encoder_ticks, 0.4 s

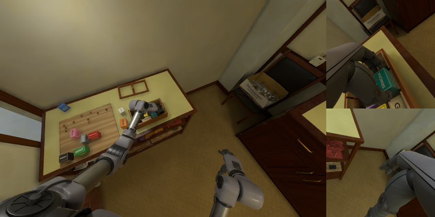R joints -18 0 137 0 -82 0, 350 -270 1103, 0 0 -100, 100 0 0, 96, tips 15 -12 123, 26 105 124, 5 106 125, -16 106 122, -40 102 103. L joints 21 4 71 34 -67 -53, 562 225 956, 0 -2 -100, -70 72 -1, 45, tips 15 -17 124, 23 -77 125, 5 -77 125, -12 -43 56, -28 -41 51. Torso joints 688. Base. Camera 221 22 1783, 44 16 -88, 34 -94 0
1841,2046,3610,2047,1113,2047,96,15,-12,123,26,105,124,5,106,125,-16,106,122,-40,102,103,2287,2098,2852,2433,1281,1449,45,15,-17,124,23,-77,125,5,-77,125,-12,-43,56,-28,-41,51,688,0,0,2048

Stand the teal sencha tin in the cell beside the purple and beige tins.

1841,2046,3610,2047,1113,2046,96,15,-12,123,26,105,124,5,106,125,-16,106,122,-40,102,103,2296,2097,2800,2442,1317,1422,31,15,-19,124,23,-76,125,5,-76,125,-12,-42,56,-28,-41,51,688,0,0,2048
